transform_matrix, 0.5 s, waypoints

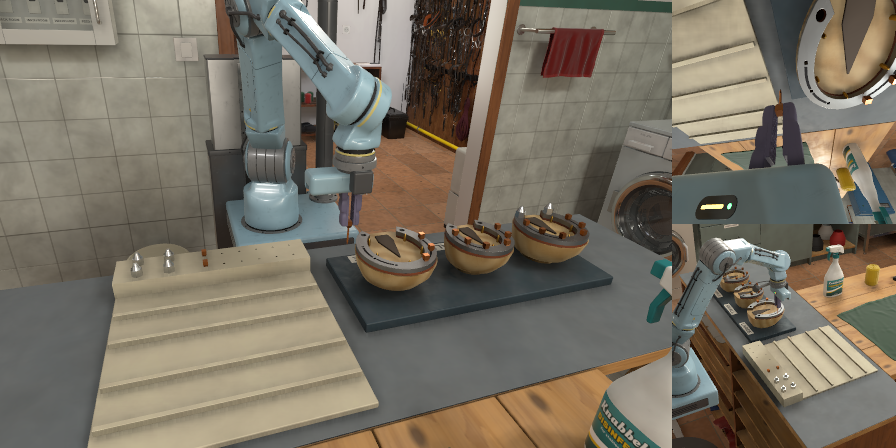R 528 52 171, 0 0 -100, 0 100 0, 8. Base. Camera 1159 -196 486, -85 30 -44, 31 95 3
matrix: -1.000 -0.004 -0.002 0.528 -0.004 1.000 -0.004 0.052 0.002 -0.004 -1.000 0.171; gripper: 0.008
base: 0.000 0.000 0.000

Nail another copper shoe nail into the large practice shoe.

matrix: -1.000 -0.003 0.002 0.580 -0.003 1.000 -0.002 0.118 -0.002 -0.002 -1.000 0.161; gripper: 0.000
